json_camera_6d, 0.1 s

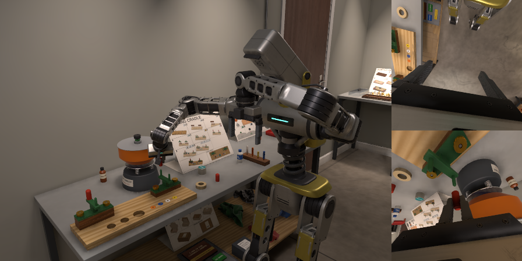R -169 144 1489, -9 59 80, -98 9 -18, 17. L 178 24 1139, 3 95 31, 66 22 -72, 110. Base. Camera 773, -3 -95 -31
{"right": {"position": [-0.169, 0.144, 1.489], "rotation": [0.177, 0.805, -0.567, -0.980, 0.090, -0.179], "gripper": 0.017}, "left": {"position": [0.178, 0.024, 1.139], "rotation": [0.747, -0.227, 0.624, 0.664, 0.217, -0.716], "gripper": 0.110}, "base": [0.000, 0.000, 0.000]}

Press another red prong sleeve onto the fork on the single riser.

{"right": {"position": [-0.169, 0.150, 1.490], "rotation": [0.177, 0.804, -0.567, -0.980, 0.089, -0.179], "gripper": 0.000}, "left": {"position": [0.178, 0.024, 1.139], "rotation": [0.747, -0.227, 0.624, 0.664, 0.217, -0.716], "gripper": 0.110}, "base": [0.000, 0.000, 0.000]}
